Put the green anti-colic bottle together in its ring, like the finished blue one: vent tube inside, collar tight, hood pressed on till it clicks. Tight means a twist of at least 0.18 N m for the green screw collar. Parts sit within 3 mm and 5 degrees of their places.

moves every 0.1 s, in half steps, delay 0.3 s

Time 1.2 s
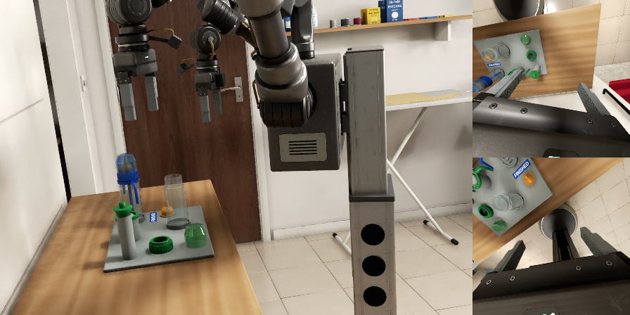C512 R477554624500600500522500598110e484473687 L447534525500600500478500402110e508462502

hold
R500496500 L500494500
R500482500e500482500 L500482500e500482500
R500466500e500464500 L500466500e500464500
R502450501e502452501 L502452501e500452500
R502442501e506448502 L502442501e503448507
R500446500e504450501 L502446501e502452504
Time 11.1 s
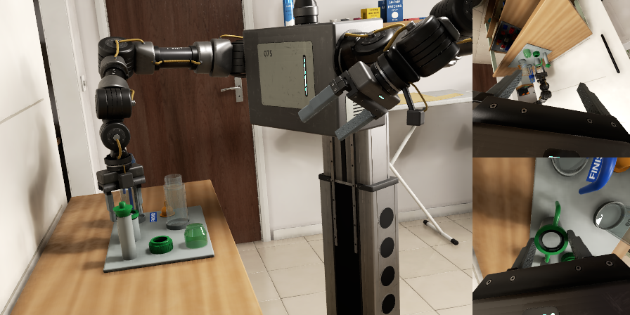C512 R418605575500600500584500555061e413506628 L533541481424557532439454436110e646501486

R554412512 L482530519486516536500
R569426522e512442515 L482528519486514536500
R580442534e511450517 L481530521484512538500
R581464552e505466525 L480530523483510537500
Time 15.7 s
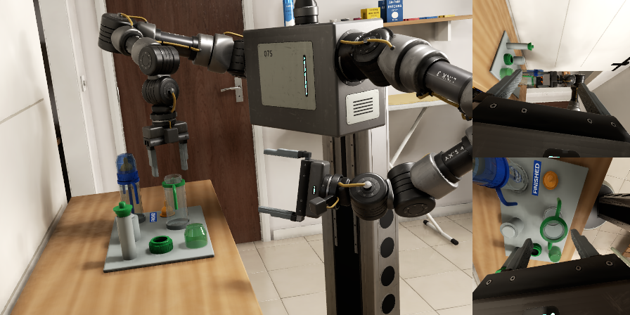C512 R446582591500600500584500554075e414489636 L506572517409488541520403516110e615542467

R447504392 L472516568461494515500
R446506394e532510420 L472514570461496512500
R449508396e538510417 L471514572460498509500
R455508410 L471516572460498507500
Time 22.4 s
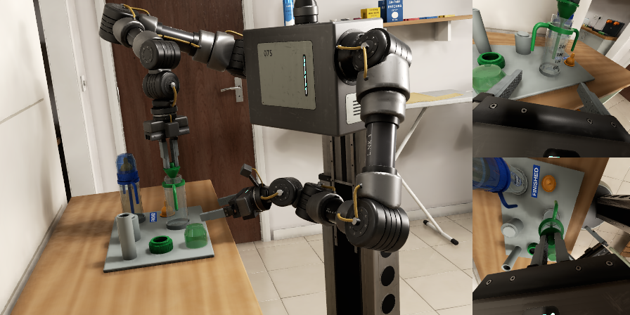C512 R448580594500600500584500555015e416483639 L472609585409526533534500594110e562597505

R500518500
R499514502
hold
hold
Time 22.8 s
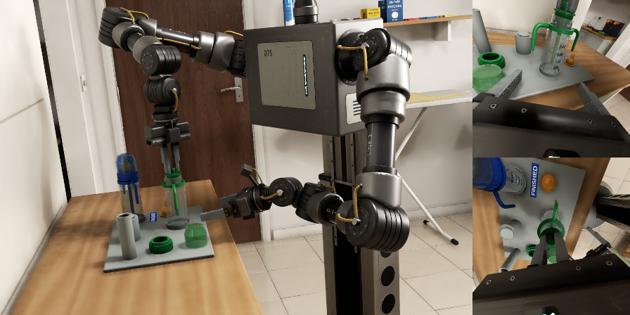C512 R448584594500600501584500554015e415486636 L472609585409526533534500594110e562597505

hold
R500500500500500500513
hold
hold
hold
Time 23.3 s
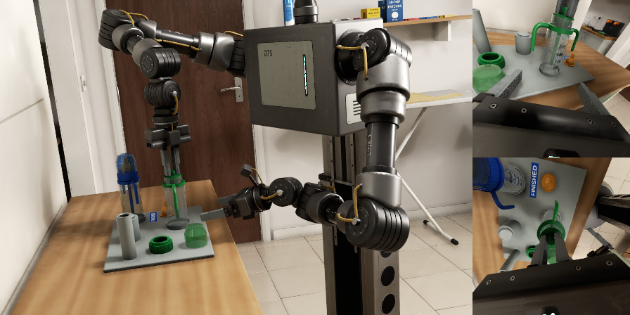C512 R448585594500600500584500554015e415487636 L472609585409526533534500594110e562597505

R501490498
R501472498
R497464508500494500500
R491472525500484500500
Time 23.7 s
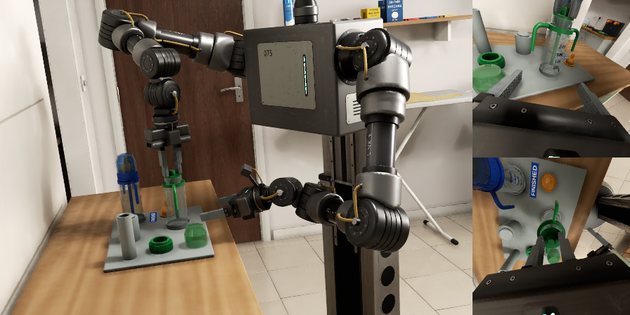C512 R448585594500600500584500554028e415487636 L472609585409526533534500594110e562597505

R482492541500474500500
R477510552500468500500
R475524555500464500500e486520558
R475534555500462500500e486526558
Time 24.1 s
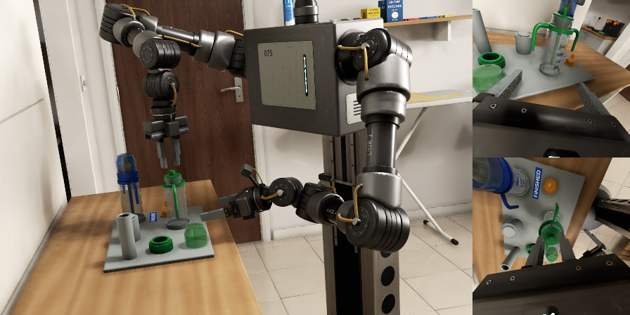C512 R447579597500600500580500560028e415483640 L472609585409526533534500594110e562597505

R477540552500462500500
R479546549500464500500
R481552543500464500500
R483558537500462500500
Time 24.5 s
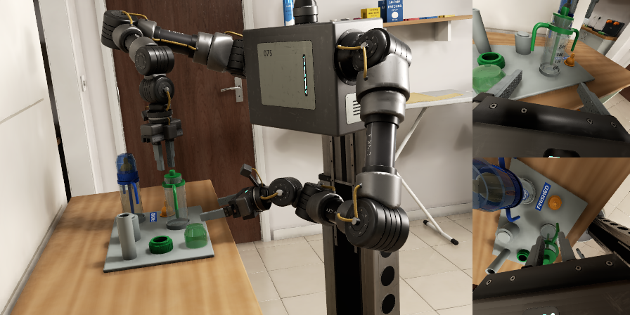C512 R442585608500600500563500578028e413487652 L472609585409526533534500594110e562597505

R487560527500462500500
R491562521502464501500
R495554511502470501500
R498542506500478500500e497528498
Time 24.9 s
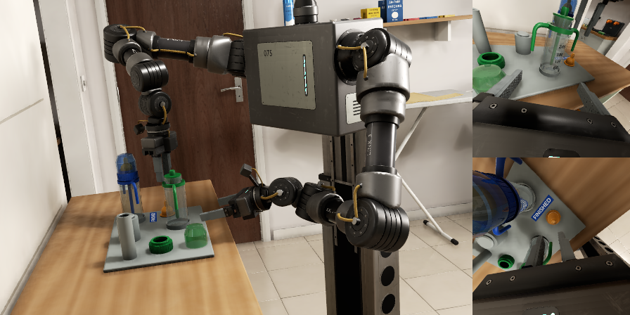C512 R438594615500600500544500590028e410497661 L472609585409526533534500594110e562597505

R501524503500486500500
R500510500
R501504498
hold
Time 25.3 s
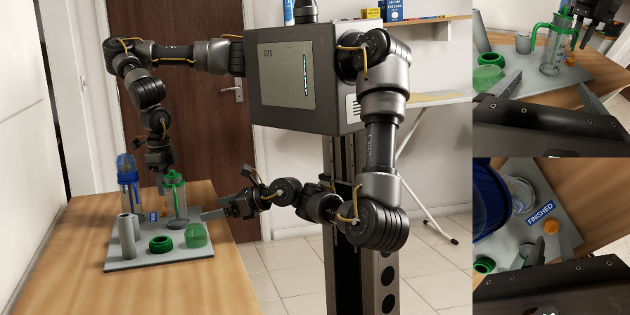C512 R437606618500600500523500597028e409505662 L472609585409526533534500594110e562598505

hold
hold
R499508502
R499518502497500501500
R499528502
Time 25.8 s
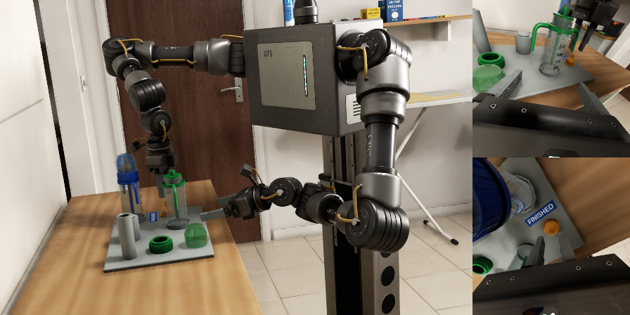C512 R437607618500600501521500598028e408506661 L472609585409526533534500594110e562598505

R497530501500500500497
R497528501
R500524500500500500497
hold
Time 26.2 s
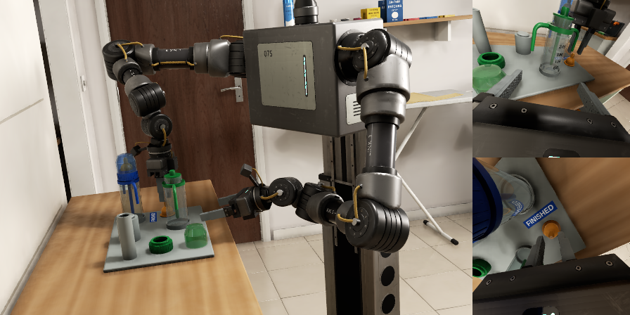C512 R437610618500600499521501598028e408509662 L472609585409526533534500594110e562598505

R500504500500500500497
R500500500
R500500500500500500497
hold
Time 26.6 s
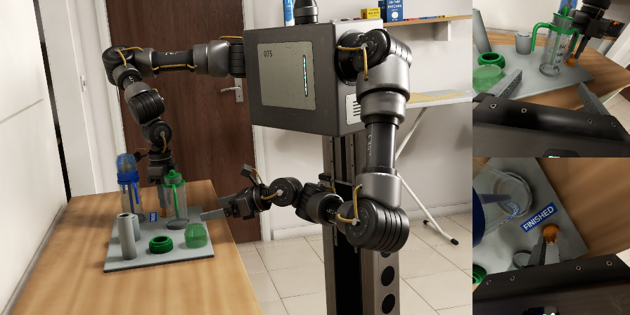C512 R437614618500600500521500598019e408513661 L472609585409526533534500594110e562598505

R500500500500500500497
hold
R500500500500500500497
hold
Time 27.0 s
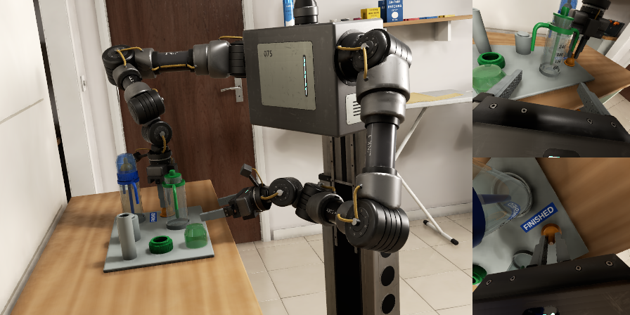C512 R436614618500600500521500598013e408513661 L472609585409526533534500594110e562598505

hold
R501500498500500500497
hold
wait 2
R500474500
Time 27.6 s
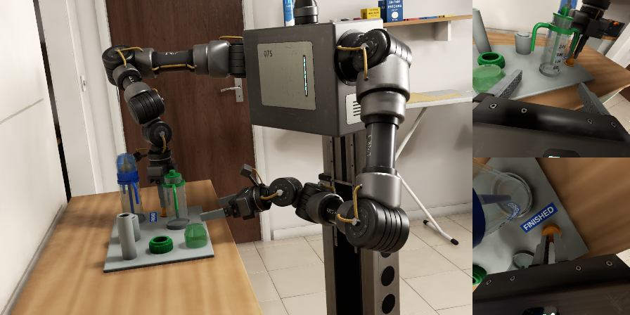C512 R436615618500600500521500598012e408513661 L472609585409526533534500594110e562598505

R500446500
R501414496
R501398491e509416511
R498386482e516406506
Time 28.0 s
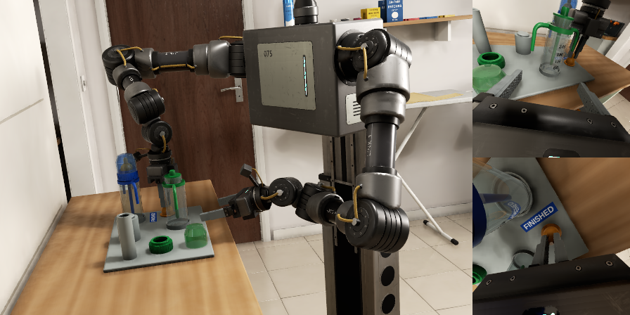C512 R437613618500600500521500598012e408512661 L472609585409526533534500594110e562598505

R498388474500500500500e521410497
R501390460e523414487
R504398447e524418475
R514414435
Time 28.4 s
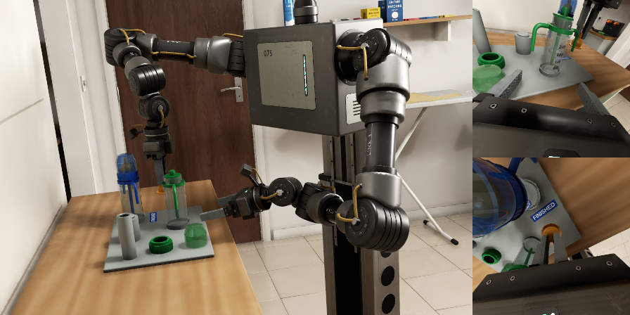C512 R436594616500600500521500598012e410497664 L472609585409526533534500594110e562597505

R528432430
R546462432
R553488442
R544512462
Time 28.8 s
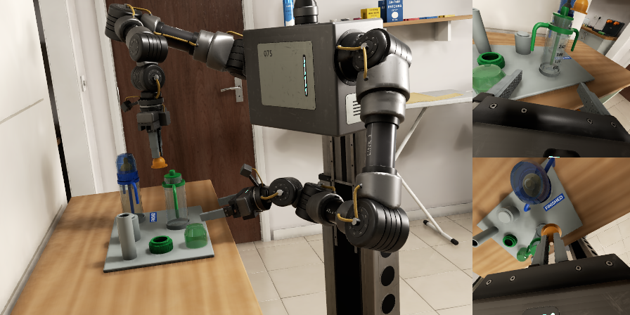C512 R437573607500600499521501598012e415480659 L472609585409526533534500594110e562598505

R527524482
R511520495
R503510499
R501504498
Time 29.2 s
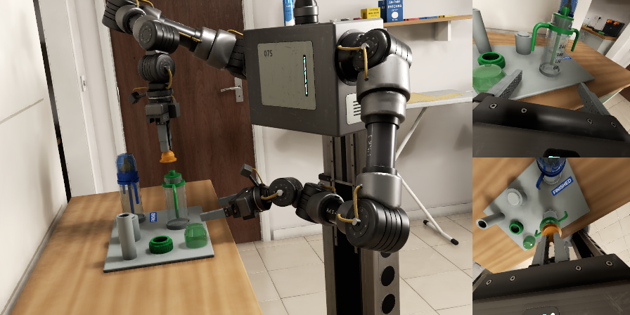C512 R446569595500600500521500598012e418476644 L472609585409526533534500594110e562598505

hold
hold
hold
hold
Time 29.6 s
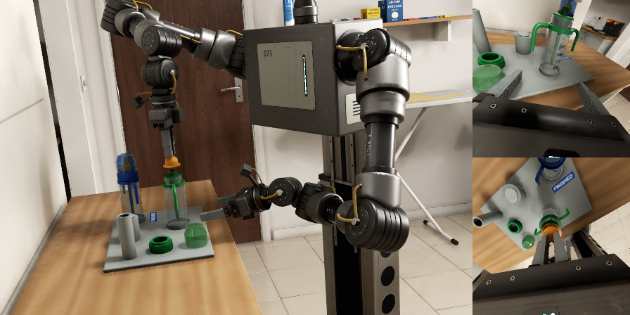C512 R448572594500600500521500598012e417478641 L472609585409526533534500594110e562598505

R497508501
R497516501
R498524499
R498524499e498512489
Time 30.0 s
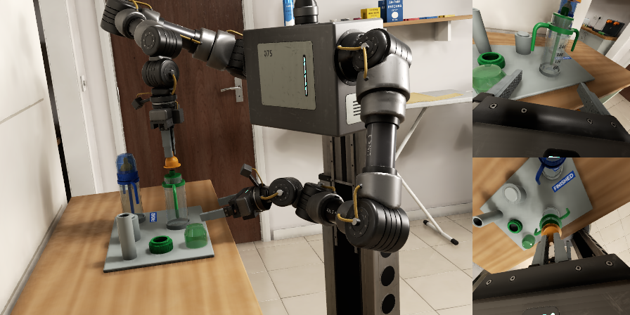C512 R448572594500600500521500598012e417478641 L472609585409526533534500594110e562598505

R500522500500498500500
R500516500
hold
hold
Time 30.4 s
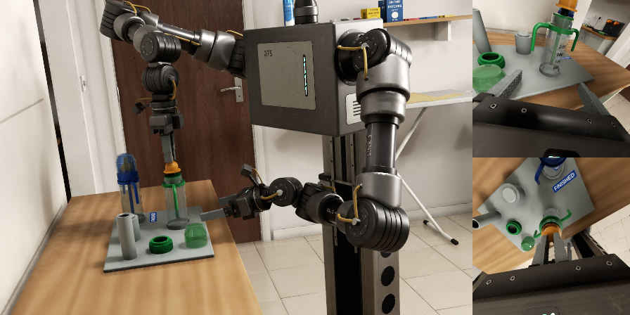C512 R447576594500600500521500598012e416481640 L472609585409526533534500594110e562598505

hold
hold
R500500500500500500514 L500500500500500500470
hold
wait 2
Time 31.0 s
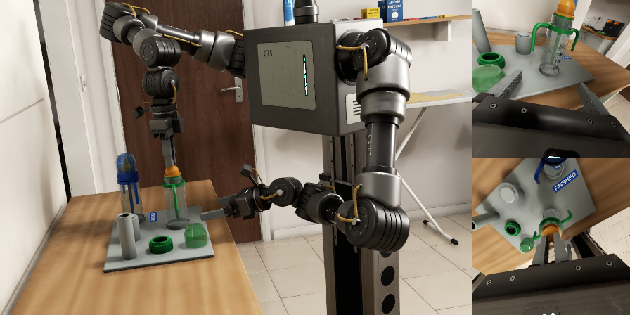C512 R447578594500600500520500598012e416482639 L472609585409526533534500594110e562598505

hold
hold
R502490501
R502470501
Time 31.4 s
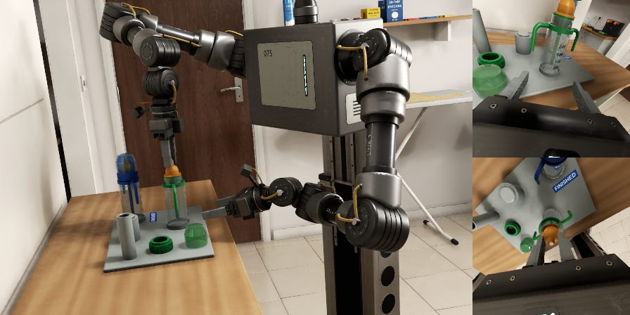C512 R447578594500600500520500598026e416482639 L472609585409526533534500594086e562598505

R499458490
R498462474
R494480448500500500540
R488500420500500500540
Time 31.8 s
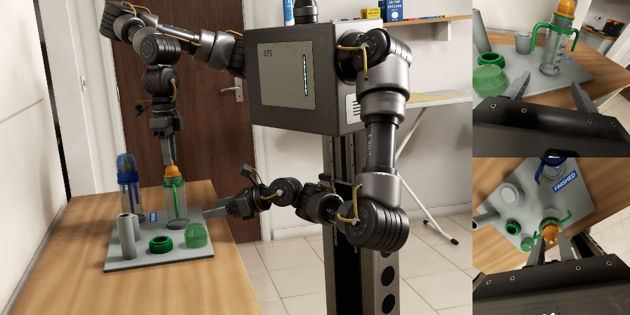C512 R447576594500600500520500598026e416480640 L471609585409526533534500594080e562598505

R486520402500500500540
R486538399500500500540
R487554405e518540411
R488568413e519546417
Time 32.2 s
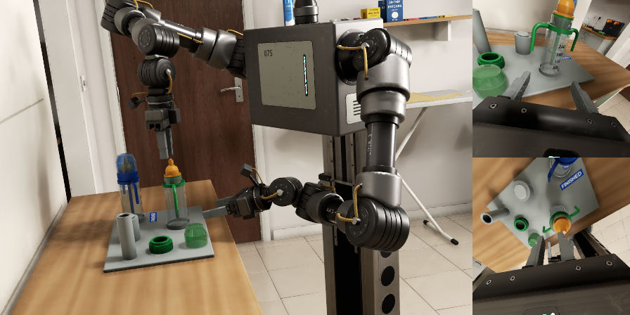C512 R446571585500600499520501598033e419478634 L472609585409526533534500594080e562598505

R488580425e517558425
R489592437
R491598453
R495602468
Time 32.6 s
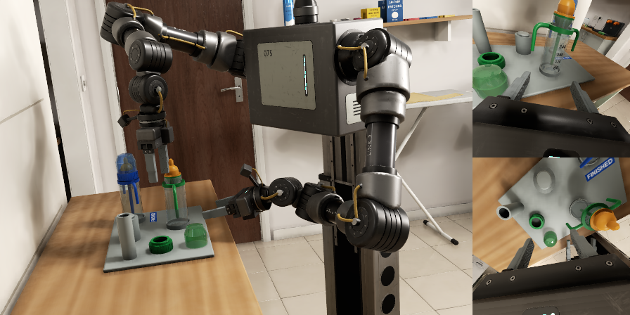C512 R444581565500600500520500598073e422485617 L472609585409526533534500594080e562598505

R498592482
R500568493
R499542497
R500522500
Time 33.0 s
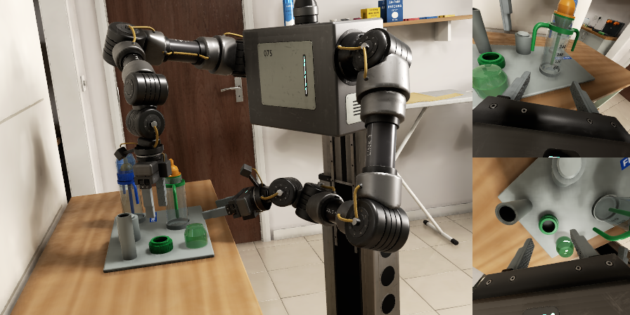C512 R442600555500600500520500598073e425500606 L472609585409526533534500594080e562597505

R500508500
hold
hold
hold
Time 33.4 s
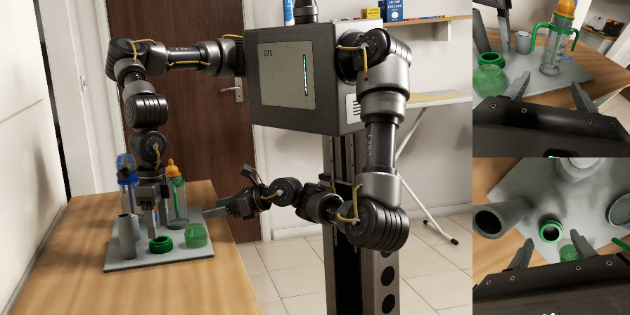C512 R442610554500600500520500598073e425507603 L472609585409526533534500594080e562597505

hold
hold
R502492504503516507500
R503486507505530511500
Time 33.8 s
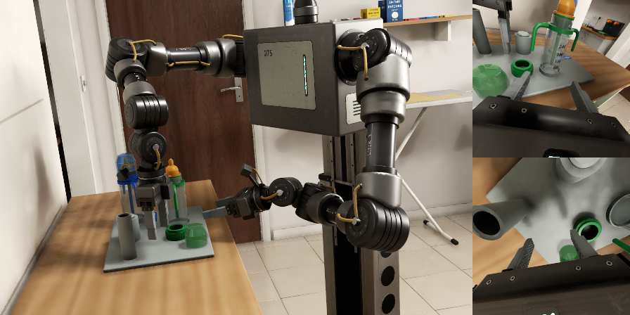C512 R442610554500600500520500598073e425508603 L472609585409526533534500594080e562597505

R507484512507538514500
R509486516506538516500
R511488519508538517500
R510492521509538516500
